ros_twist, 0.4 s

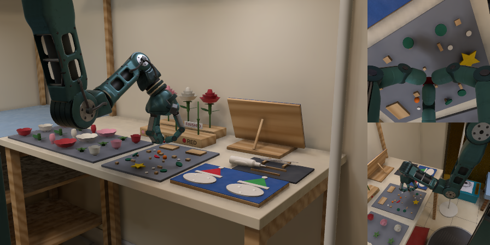R 420 64 78, 0 0 -100, -73 69 0, 11, tips 0 -13 136, 12 7 136, -13 7 137. Base. Camera -219 -875 387, 59 78 -21, 79 -61 -2

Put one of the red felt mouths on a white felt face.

twist: {linear: {x: -0.029, y: -0.214, z: -0.017}, angular: {x: 0.01, y: -0.01, z: -1.36}}
gripper: {position: 0.000}
thumb: {thumb_x: 0.000, thumb_y: -0.002, thumb_z: 0.004}
index: {index_x: 0.003, index_y: 0.002, index_z: 0.004}
middle: {middle_x: 0.000, middle_y: -0.002, middle_z: -0.002}
cmd_vel: {linear: {x: 0.000, y: 0.000}, angular: {z: 0.000}}
